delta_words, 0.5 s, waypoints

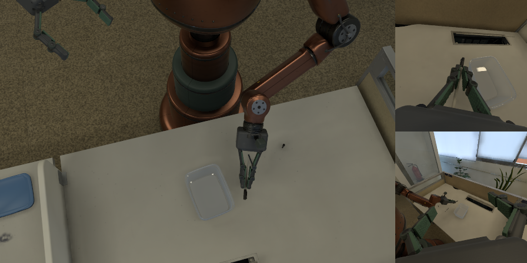R -262 724 548, 71 41 -58, -54 -22 -81, 138. L 143 1215 339, -8 66 -75, -99 0 11, 8. Camera 1338, -1 92 39, 100 1 0

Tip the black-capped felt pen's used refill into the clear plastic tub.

R right 0 L left 98 up 17 near 84 tipnear 7 close 2
